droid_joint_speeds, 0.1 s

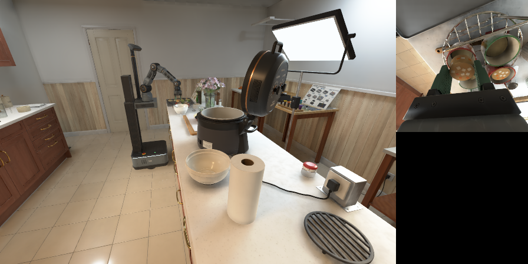R joints 34 28 101 0 51 -114, 444 -260 108, 0 0 -100, 99 -17 0, 48. Torso joints 568. Base. Camera 204 -2320 545, 21 89 -40, 97 -24 -1

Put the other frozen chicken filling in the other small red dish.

[0.00, 0.09, 0.01, 0.00, -0.10, 0.00, 0.52, 0.000, 0.000, 0.000, 0.00]
